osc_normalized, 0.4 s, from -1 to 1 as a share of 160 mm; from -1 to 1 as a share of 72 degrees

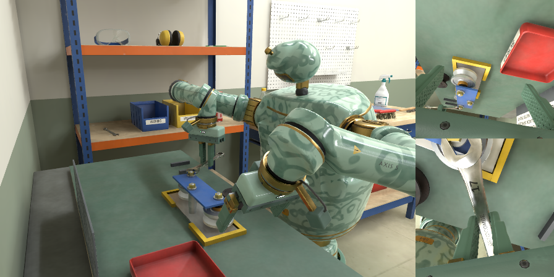R 376 -134 109, -1 0 -100, 53 -85 -1, 17. L 513 300 159, -2 -56 -83, 100 -3 0, 110. Base. Camera 822 716 446, -45 -85 -26, -88 47 0

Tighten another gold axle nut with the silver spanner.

[0.049, 0.047, -0.010, -0.001, 0.001, -0.009, 1.00, 0.000, 0.000, 0.000, 0.000, 0.000, 0.000, -0.99, 0.000, 0.000, 0.000]
